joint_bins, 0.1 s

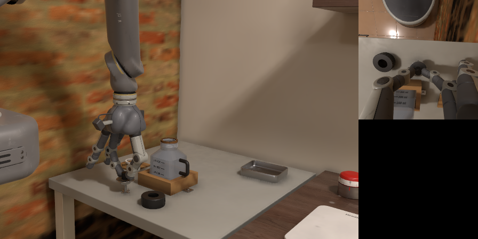R joints 3 43 23 112 -41 37 -57, 536 142 63, 0 -1 -100, 0 100 -1, 14, tips 0 -20 175, 30 106 172, 0 17 178, -30 101 174. Torso joints 913. Base. Camera -159 -594 420, 76 61 -21, 63 -78 3

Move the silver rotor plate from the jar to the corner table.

128 128 128 128 128 128 128 26 128 126 128 128 128 128 128 130 129 128 128 128 128 128 128 128
